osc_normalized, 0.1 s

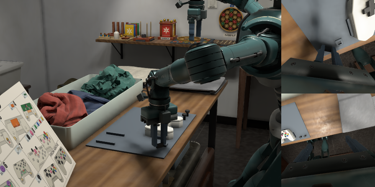R 378 -261 1130, 0 0 -100, 0 -100 0, 110. L 346 309 867, 0 0 -100, -64 -77 0, 23. Base. Camera -34 1413 1381, 36 -89 -29, -93 -37 -1

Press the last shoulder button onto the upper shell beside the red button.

[0.000, 0.000, 0.000, 0.000, 0.000, 0.000, -1.00, 0.028, -0.073, 0.056, -0.003, -0.002, 0.063, 1.00, 0.000, 0.000, 0.000]
